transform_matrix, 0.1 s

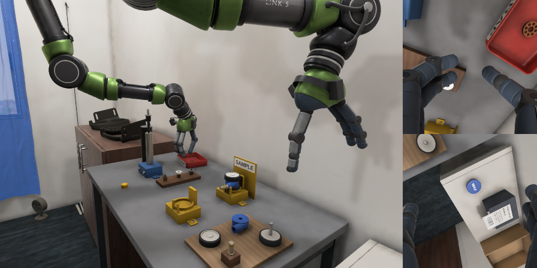R 705 -327 240, 24 -3 -97, 97 1 24, 126, tips 0 -75 146, 12 74 147, -12 74 147. L 577 250 86, -2 -1 -100, 83 56 -2, 30, tips 0 24 145, 12 -23 147, -12 -23 147. Base. Camera 354 -679 366, 29 93 -21, 96 -29 1
right matrix: -0.004 0.972 0.237 0.705 0.999 0.012 -0.031 -0.327 -0.033 0.236 -0.971 0.240; gripper: 0.126; thumb: 0.000 -0.075 0.146; index: 0.012 0.074 0.147; middle: -0.012 0.074 0.147
left matrix: -0.561 0.827 -0.022 0.577 0.828 0.561 -0.009 0.250 0.005 -0.023 -1.000 0.086; gripper: 0.030; thumb: 0.000 0.024 0.145; index: 0.012 -0.023 0.147; middle: -0.012 -0.023 0.147
base: 0.000 0.000 0.000

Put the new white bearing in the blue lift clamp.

right matrix: -0.004 0.971 0.238 0.705 0.999 0.012 -0.031 -0.327 -0.033 0.238 -0.971 0.240
left matrix: -0.464 0.885 -0.036 0.544 0.886 0.463 -0.021 0.192 -0.002 -0.041 -0.999 0.079; gripper: 0.029; thumb: 0.000 0.023 0.146
